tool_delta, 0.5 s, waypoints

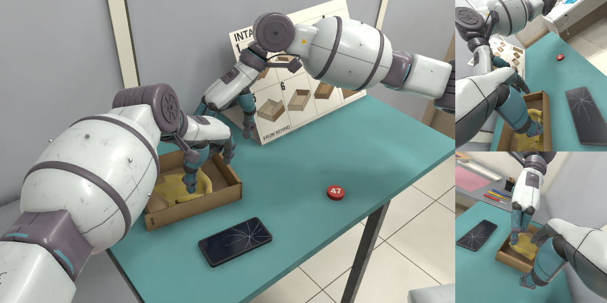R -7 589 744, -1 99 -10, -91 -5 -40, 89, tips 21 5 153, 29 115 155, 6 114 154. L -41 595 636, -2 100 8, -67 5 -74, 57, tips 21 -6 154, 22 -113 155, 9 -55 93. Base. Camera 710, 0 65 76, 100 1 0

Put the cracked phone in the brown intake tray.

R560396498503497499476t500510500i501486500m500486500 L538514502503499456475t502484482i502518484m500500500 B500500500
